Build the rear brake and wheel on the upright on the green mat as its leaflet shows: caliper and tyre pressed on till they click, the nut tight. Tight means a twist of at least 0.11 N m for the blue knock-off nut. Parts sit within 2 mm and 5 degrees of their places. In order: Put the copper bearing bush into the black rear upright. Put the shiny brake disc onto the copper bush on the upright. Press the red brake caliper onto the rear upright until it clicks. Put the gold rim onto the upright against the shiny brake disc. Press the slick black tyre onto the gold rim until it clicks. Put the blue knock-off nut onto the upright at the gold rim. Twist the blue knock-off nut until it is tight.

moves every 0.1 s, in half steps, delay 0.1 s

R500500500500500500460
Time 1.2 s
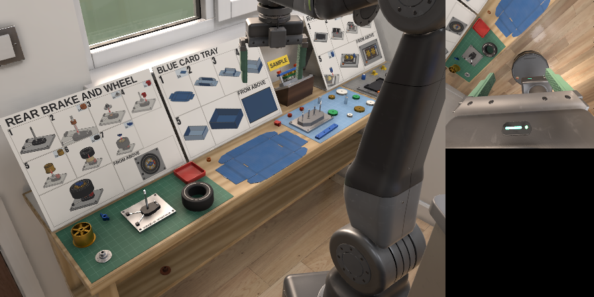C534 R525595458500600500600500510110e561526373

R493510508500500500460
R482526521500498500460
R469544536500492500500
R456558547500484500460
R452568555500480500460
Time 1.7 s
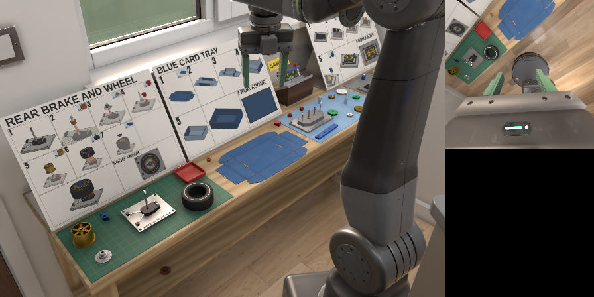C534 R518604465500600500599500516069e555527382

R450570556500478500500
R450568556502478502500
R452568555502478502500
R452568555502478500500
R450568556502478500500
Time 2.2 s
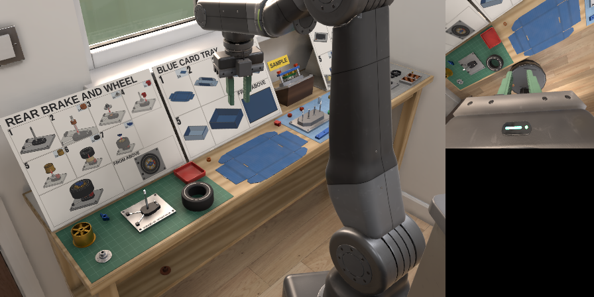C534 R506621479500600500594500534030e543531398

R450568556500478502500
R452568555500478502500
R454570553502478500500
R456574549502478500500
R461580543502478502500
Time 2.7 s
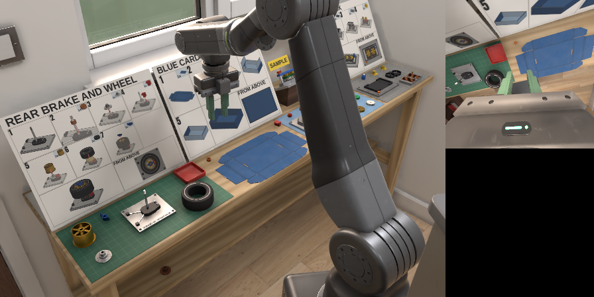C534 R492641495501600500585500553030e529542417

R467586536502478502500
R478586524500484500500
R487582515500490500500
R495568508
R500550502502498502500
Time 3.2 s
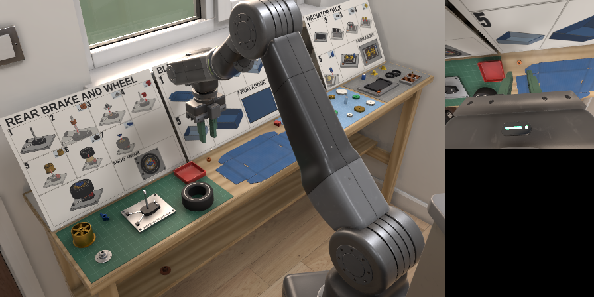C534 R485665503501600499575500566030e518556431

R502528498
R502508498
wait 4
R502496498
R504496498
hold
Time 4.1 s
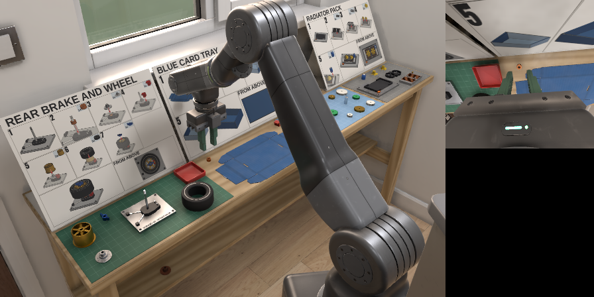C534 R485670503500600500575500566030e516559433

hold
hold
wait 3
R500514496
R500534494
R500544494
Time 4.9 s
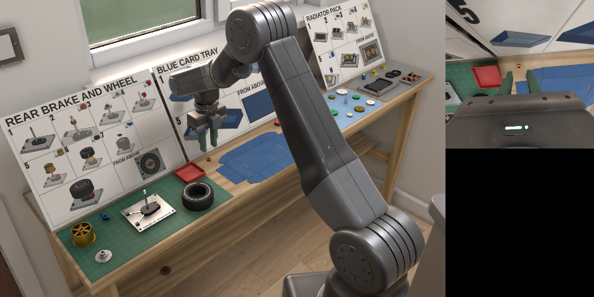C534 R485674502500600500575500566030e515560434

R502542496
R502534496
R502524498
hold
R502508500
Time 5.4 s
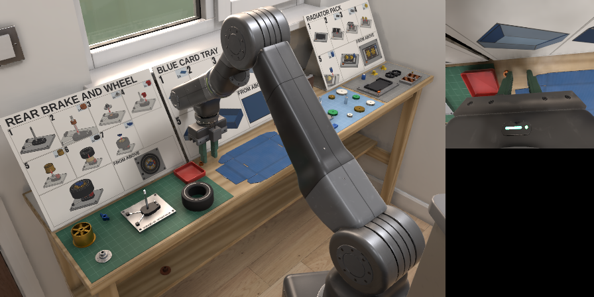C534 R485681502500600500575500566030e514563436

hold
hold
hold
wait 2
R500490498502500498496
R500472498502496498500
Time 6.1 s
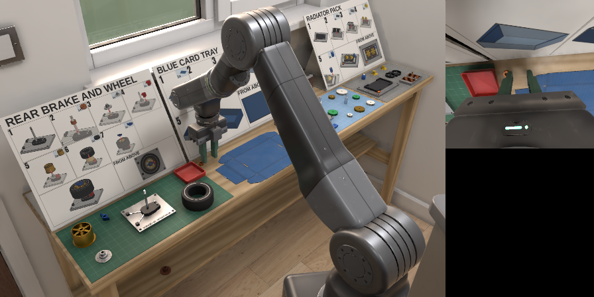C534 R485680502499600500575501566030e514563436

R502464500502470498500
R502472498500444500506
R500480498500430500500
R500480498500426500500
R498482496500424500500
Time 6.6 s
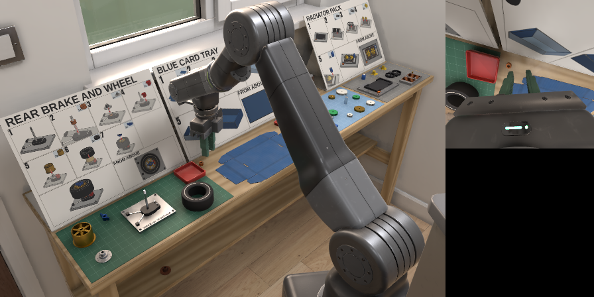C534 R484674502500600500534500594026e515560434

R495484492500426500500
R489488487500434500500
R485494483500448500500
R483504483500470500500
R485510485
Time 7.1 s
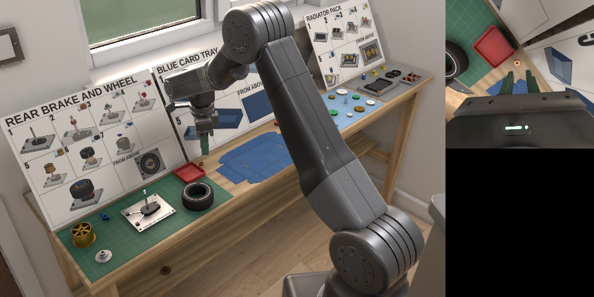C534 R481672499500600500482500598026e515559432

R493508491
R498502496
hold
hold
R502520498
R502540500
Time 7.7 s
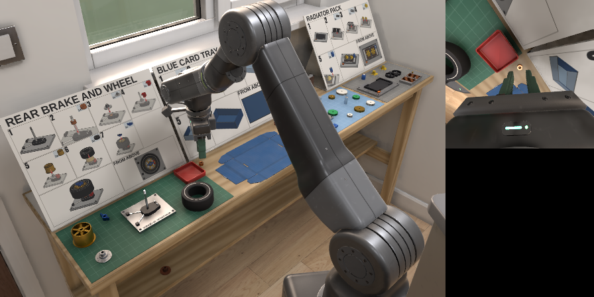C534 R479674498500600500480500598026e513559431

R502542500
R502530498
R502516498
hold
hold
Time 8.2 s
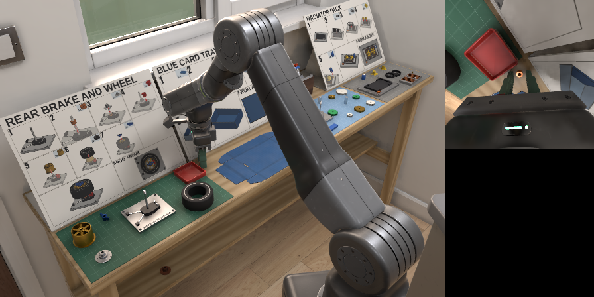C534 R480682498500600500481500598026e511564434

R500496498500500500474
hold
hold
hold
hold
hold
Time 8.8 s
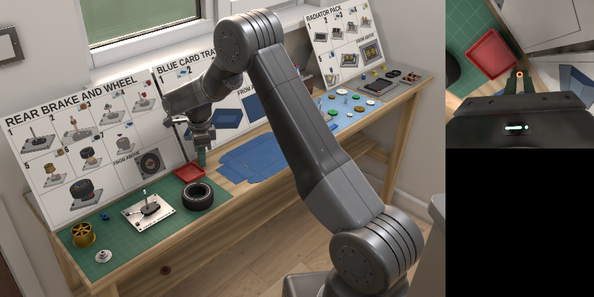C534 R479682498500600500481500598013e511564434

R502496498
R502476498
R502450498
R498424494502508502500
R493412485500518500500
R483416465500532500500
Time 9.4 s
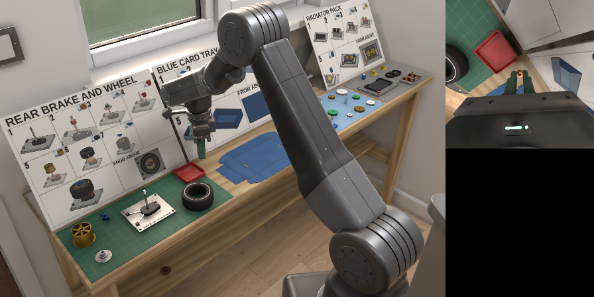C534 R479672497500600500483500599013e513559430

R470432444500544500500
R459456427500550500500
R454480418498550500500
R450492414498550500500
R450496412500550502500
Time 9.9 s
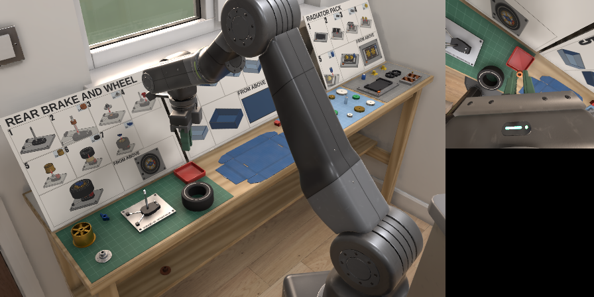C534 R470657481500600500523499597013e514549417

R452498412500550502500
R452498412500550502500
R450500412498548500500
R452502414498544500500
R459504427500530500500
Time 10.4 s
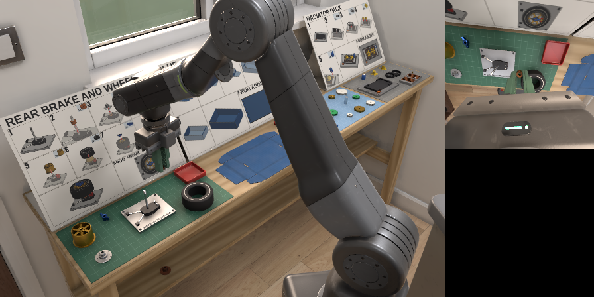C534 R456657457500600500565500576013e510546404

R468506442500514502500
R479512462
R491516481
R498512494
hold
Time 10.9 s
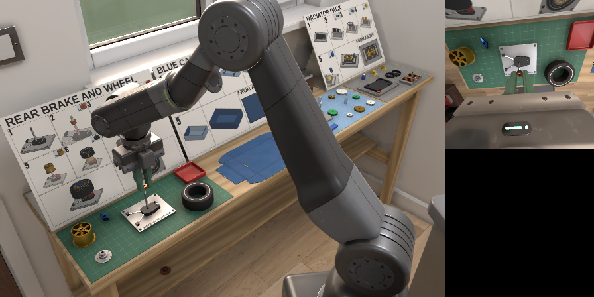C534 R448661444500600500575500566013e506546398

hold
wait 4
R502500500
R500504502
R500508502
R500510500
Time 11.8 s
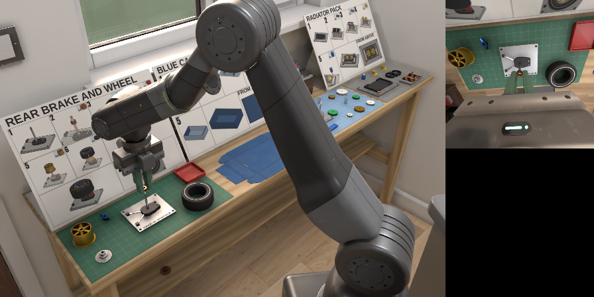C534 R447662444500600500575500566013e505547398

R502508498
hold
hold
hold
R502520500
R502544500
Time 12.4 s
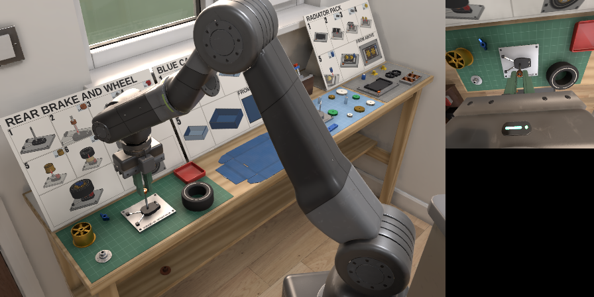C534 R447663444500600500575500566012e505547399

R500554500
R500550500500500500500
R502538500
R502522500
R502508498
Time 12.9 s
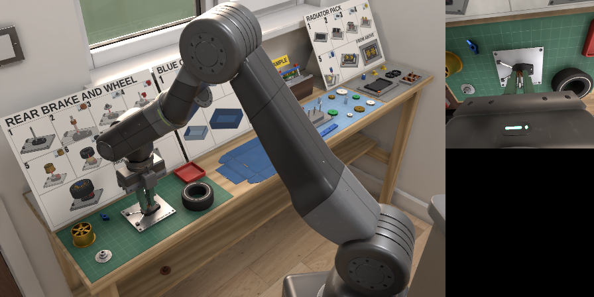C534 R447676444500600500575500566012e499553402

hold
hold
hold
R500498500500500500514
R500498500500500500512
hold
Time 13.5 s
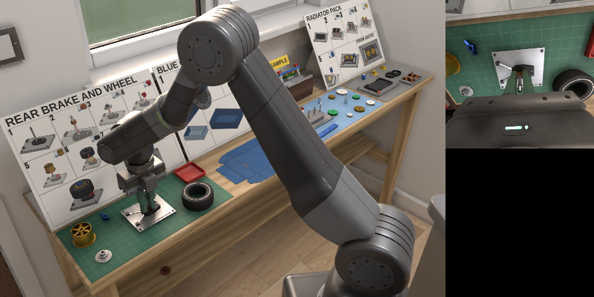C534 R447677444500600500575500566012e498553402

hold
hold
hold
R502484498
R502458498
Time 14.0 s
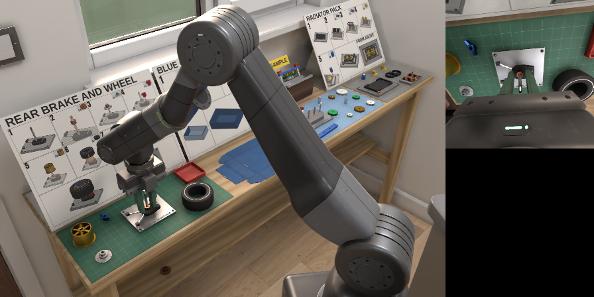C534 R447676444500600500575500566024e498553402

R500436498500502500500
R498422494500504500500
R486428473500508500500
R468448442500514500500
R452472418500516500500
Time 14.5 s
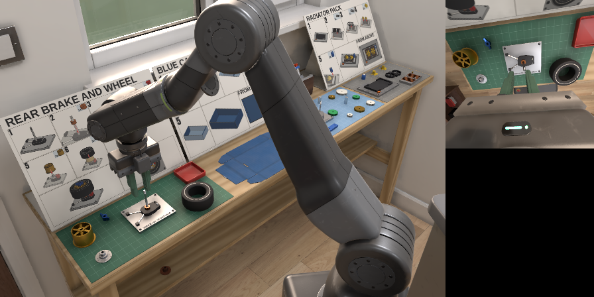C534 R443659438500600500579500561024e505546395

R447488408500518500500
R447502406500518500500
R449518408500518500500
R456540423498516500500
R468562444498512502500
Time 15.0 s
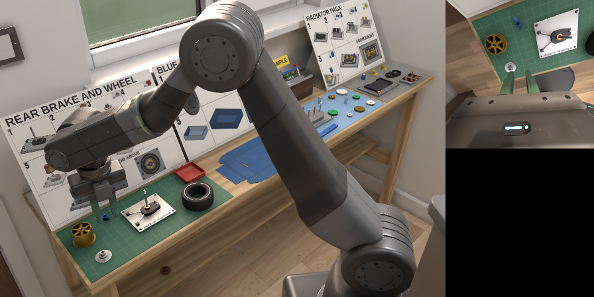C534 R429662413501600500588499547024e497549383

R482568469500508502500
R495554488
R500534498
hold
hold
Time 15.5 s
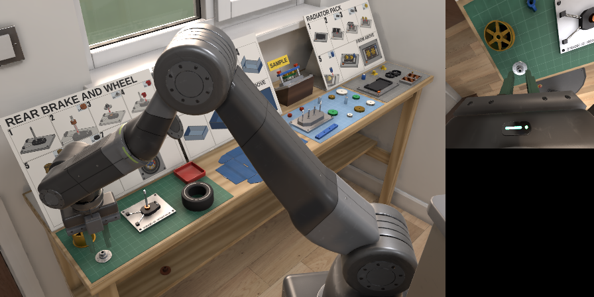C534 R426674409500600500590500544024e491554382

R502498500
hold
hold
hold
R502500500
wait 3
R500512502
R500524502
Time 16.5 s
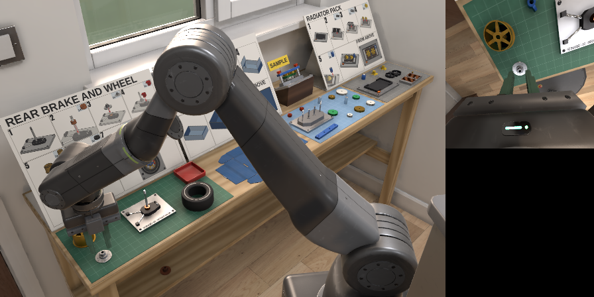C534 R426675409500600500590500544024e490555382

R502524500
R502516500
R502508500
hold
hold
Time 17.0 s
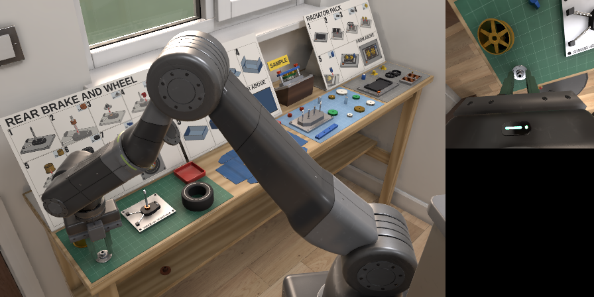C534 R426680410500600500590500544024e488557383

R502500500500500500476
hold
hold
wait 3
R502494500
R502474500
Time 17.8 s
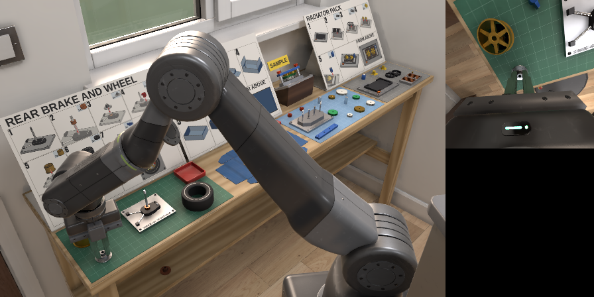C534 R426680410500600500590500544011e488557383

R502452502
R507428509500494500500
R513414519500486500500
R523416538500484500500
R534432555500484500500
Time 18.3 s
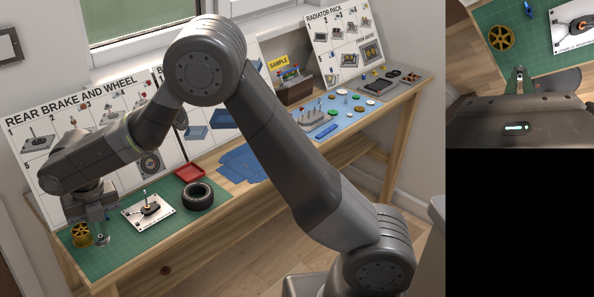C534 R428663413500600500587500550011e498548384

R543456571498482500500
R548480580500482498500
R550494584500484498500
R548500584500484500500
R545504573502490500500
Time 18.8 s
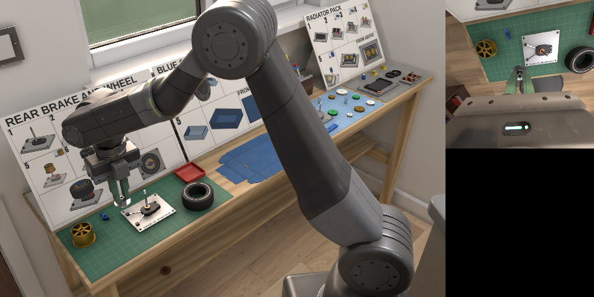C534 R440655433500600499578500563011e506545393

R536508559502496500500
R521512536
R513516517
R506510504
hold
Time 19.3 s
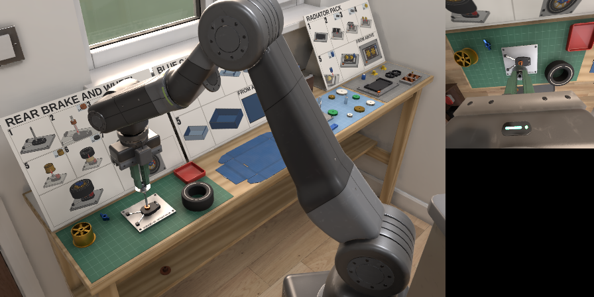C534 R447658445500600500575500566011e506546398

hold
R502500500
R502504500
R502508498
R502510498
R502508498
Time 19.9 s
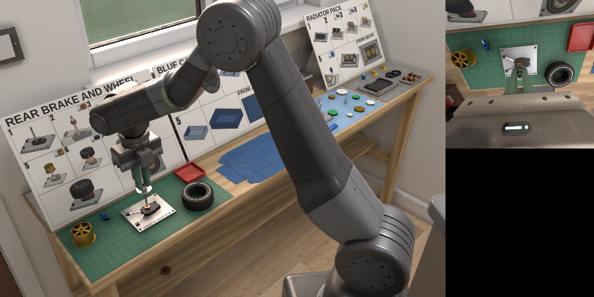C534 R447660445500600500575500566011e506546398

hold
R502500498
hold
R502498500
R502500500
R502518500
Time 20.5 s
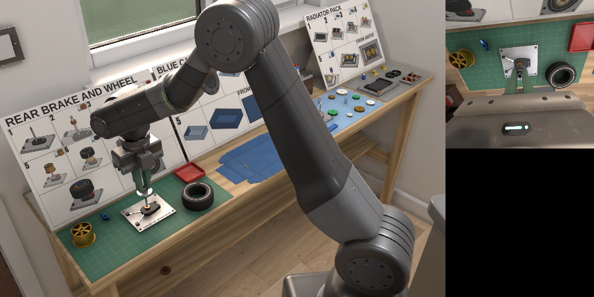C534 R447661445500600500575500566011e505547399

R502536498
R502544500
R502544500
R502532498
R502518498
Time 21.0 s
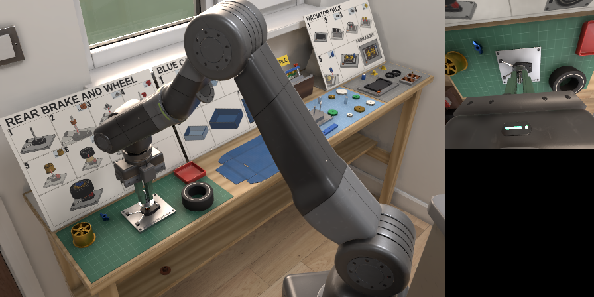C534 R447672445500600500575500566011e500551401

R502506500
hold
hold
R502498498500500500525
hold
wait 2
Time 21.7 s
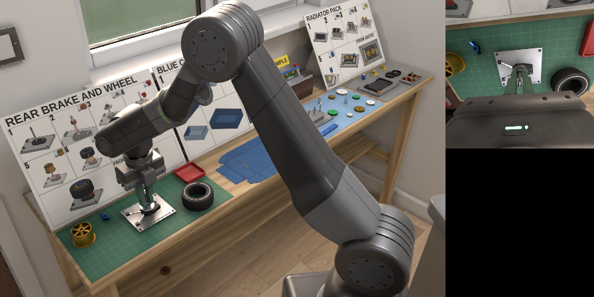C534 R447673445500600500575500566011e500552401

R500498500
hold
R502494500
R502472498
R504446500
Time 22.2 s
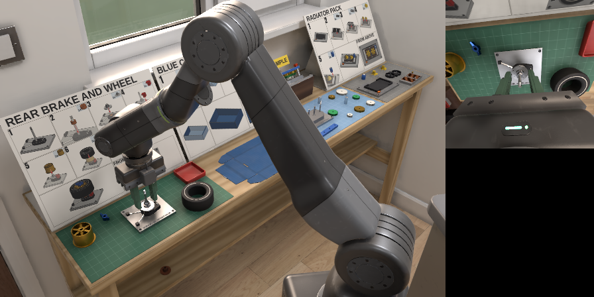C534 R447673445500600500575500566036e500552401

R510418507500504500500
R517408517500510500500
R537426539500516500500
R558456560500522500500
R569480575500528500500
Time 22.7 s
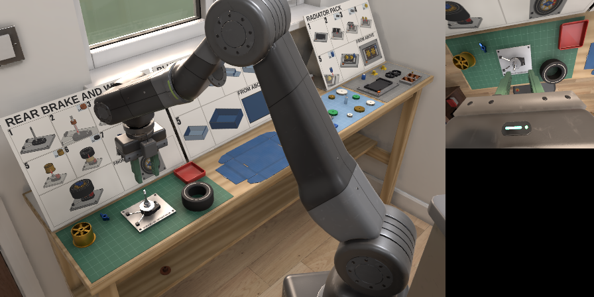C534 R451653449500600500580500560036e510544399

R572494579500530500500
R574500582500530498500
R574500582500532498500
R574498582500532500500
R574498582502530500500
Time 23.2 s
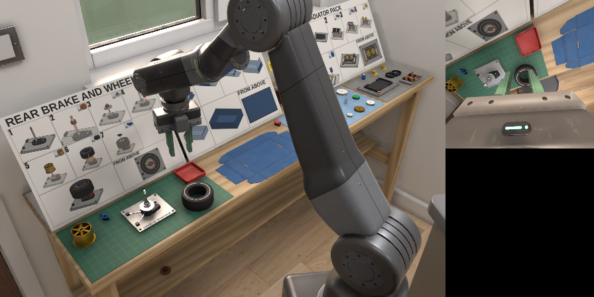C534 R472651474500600499595500532036e520544412

R574498580502530500500
R574498580500530500500
R574498580500530498500
R574500582502530498500
R574500580502530500500
